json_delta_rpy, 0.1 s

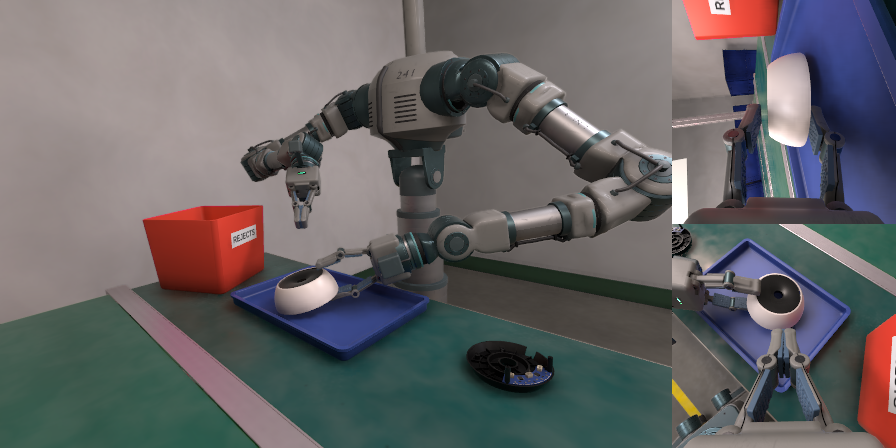R 421 63 137, 47 60 -65, 79 -62 -1, 0. L 444 189 51, 74 -61 -29, -23 18 -96, 48. Camera 768 681 264, -56 -80 -19, -81 58 -6

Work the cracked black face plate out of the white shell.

{"left": {"position": {"x": 0.6, "y": -0.5, "z": 4.8}, "rotation": {"roll": -1.2, "pitch": -1.1, "yaw": 0.3}}}
